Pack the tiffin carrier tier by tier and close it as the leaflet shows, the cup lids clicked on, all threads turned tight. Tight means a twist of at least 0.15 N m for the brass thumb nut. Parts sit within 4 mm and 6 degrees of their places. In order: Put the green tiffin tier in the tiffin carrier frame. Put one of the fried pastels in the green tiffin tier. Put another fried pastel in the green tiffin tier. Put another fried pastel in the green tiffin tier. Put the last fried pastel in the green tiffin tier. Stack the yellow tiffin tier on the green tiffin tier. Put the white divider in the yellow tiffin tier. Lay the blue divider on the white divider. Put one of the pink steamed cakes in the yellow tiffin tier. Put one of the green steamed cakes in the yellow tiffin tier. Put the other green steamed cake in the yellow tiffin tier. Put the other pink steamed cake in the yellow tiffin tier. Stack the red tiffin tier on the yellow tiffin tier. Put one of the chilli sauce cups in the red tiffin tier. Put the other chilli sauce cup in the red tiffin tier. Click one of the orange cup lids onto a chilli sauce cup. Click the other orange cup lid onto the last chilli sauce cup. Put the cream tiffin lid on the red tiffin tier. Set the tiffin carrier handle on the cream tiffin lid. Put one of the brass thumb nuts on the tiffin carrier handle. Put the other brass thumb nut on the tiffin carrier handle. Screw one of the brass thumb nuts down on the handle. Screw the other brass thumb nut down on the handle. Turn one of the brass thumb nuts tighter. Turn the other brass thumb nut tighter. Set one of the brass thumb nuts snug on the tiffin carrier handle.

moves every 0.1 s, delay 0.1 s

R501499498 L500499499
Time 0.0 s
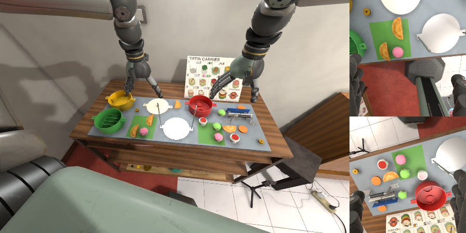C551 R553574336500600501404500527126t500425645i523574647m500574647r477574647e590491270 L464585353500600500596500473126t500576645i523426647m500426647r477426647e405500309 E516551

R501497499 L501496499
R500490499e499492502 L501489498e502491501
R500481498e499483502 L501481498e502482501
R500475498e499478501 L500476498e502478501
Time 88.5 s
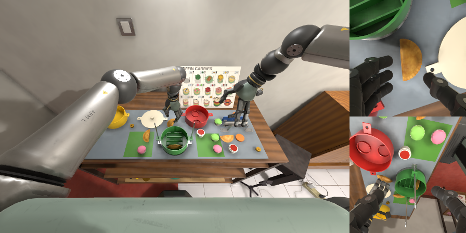C552 R559604344462593497525507403070t500455645i523602629m500543647r477603629e625524281 L493654368495599490410500543045t500532644i523470646m500470647r477470646e456556318 E500552

hold
Lt500501502i500496501m500498501r500496501
Lt500512504i500481503m500487503r500481503
Lt500524504i500453498m500472503r500454499
Lt500535501i500440487m500463500r500441488
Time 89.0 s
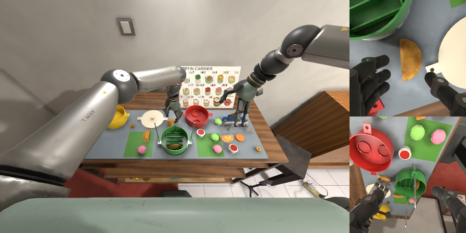C552 R559604344462593497525507403070t500455645i523602629m500543647r477603629e625524281 L493654368495599490410500543057t500538647i523459649m500463649r477460649e456556319 E500552

Lt500532498i500448481m500468497r500448481
Li500476488
Lt500513496i500488491r500485489
Li500494495
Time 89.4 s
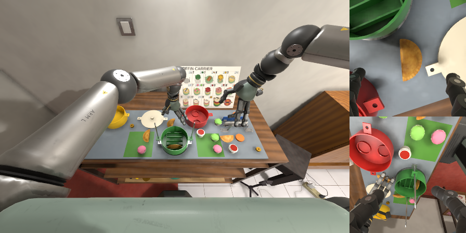C552 R559604344462593497525507403070t500455645i523602629m500543647r477603629e625524281 L493654368495599490410500543125t500570647i523404634m500427647r477401633e456556319 E500552

Li500494495
L498496498500499500500t500499499m500503500
L498489498500498500500t500495500m500507500
L498487498501492500500t500491500m500510500
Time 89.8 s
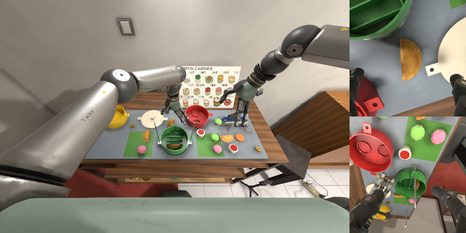C552 R559604344462593497525507403070t500455645i523602629m500543647r477603629e625524281 L493653368495599489409500542126t500573645i523398629m500428647r477398629e456556319 E500552

L499490497502482501500t500490500m500510500e493491502
Re497499503 L499494496503473501500t500490499m500510499e492491502
L498494496504467502500t500492499m500503499e491495500
L498495496504465501500m500503500e490499502
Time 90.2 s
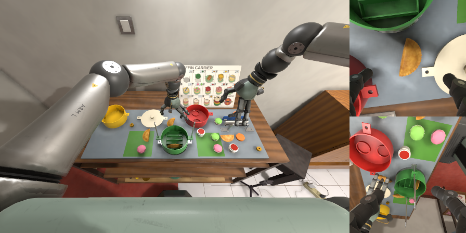C552 R559603344462593497525507403070t500455645i523602629m500543647r477603629e625524281 L493649368497600492401498512103t500562645i523397629m500441647r477397629e452551319 E500552

Re498501504 L498500495503464501500t500502501i500501500m500507501e491501501
L499499497503464501500t500488502i500504504m500529500r500504504e494502501
L499500496503463501500t500501500i500499500m500501500r500499500e494501501
R499497499500500500500 L499501497503463500500t500498499e493502501
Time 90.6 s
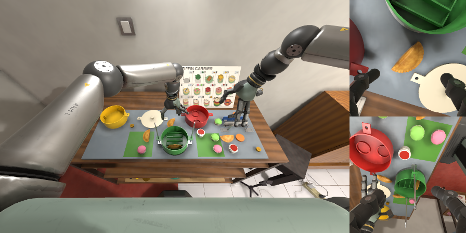C552 R559604344462593497525507403070t500455645i523602629m500543647r477603629e625524281 L493649367498600495409496459082t500557646i523399630m500456648r477399630e447550320 E500552

L499507496503463500500
L499514496503465499500m500494499e494512500
L498514497503469499500e496508501
L498511497502476500500
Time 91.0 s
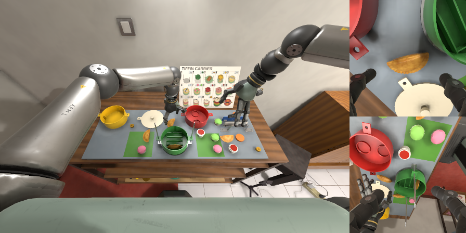C552 R559604344462593497525507403070t500455645i523602629m500543647r477603629e625524281 L493653366500600499443499418095t500557645i523399630m500445647r477398630e443553320 E500552

L499507497501485500500
L500503499501492499500
L499501499
hold
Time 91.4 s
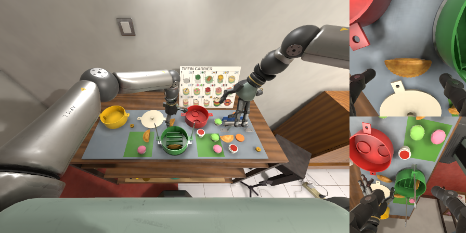C552 R559604344462593497525507403070t500455645i523602629m500543647r477603629e625524281 L493656366500600500461500408095t500557645i523399630m500444647r477398630e441556320 E500552

L499499499500500500500
hold
L499499498
L498502498
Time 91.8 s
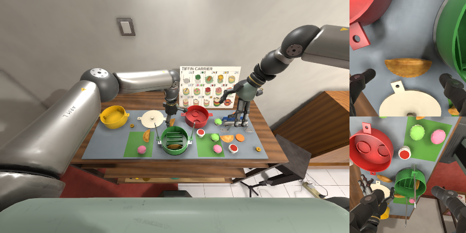C552 R559604344462593497525507403070t500455645i523602629m500543647r477603629e625524281 L493657366500600500461500408095t500557645i523399630m500444647r477398630e441556320 E500552

L497506499
L497512500
L498518500
L499519499
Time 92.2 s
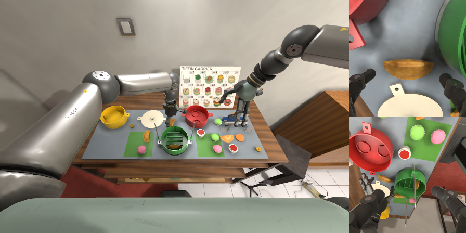C552 R559604344463593497525507403070t500455645i523602629m500543647r477603629e625524281 L493661366500600500461500408095t500557645i523399630m500444647r477398630e442558320 E500552

L499515499
L499509499
L499507498
L499505498
